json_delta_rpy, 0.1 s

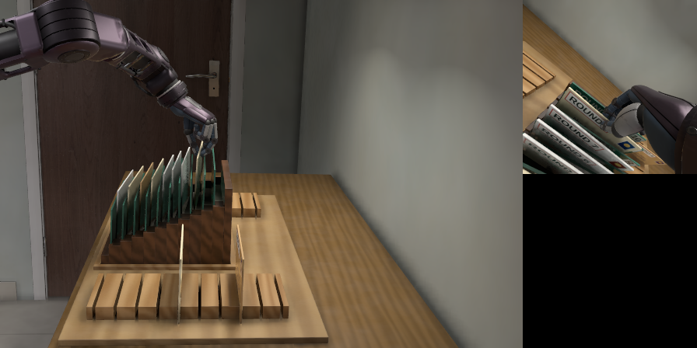R 573 42 219, 3 0 -100, 100 -5 3, 0, tips 12 33 104, 20 44 105, 5 44 105, -8 35 47, -18 35 43. Base. Camera 574 -1237 521, 10 96 -26, 100 -9 4

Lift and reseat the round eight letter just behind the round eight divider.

{}
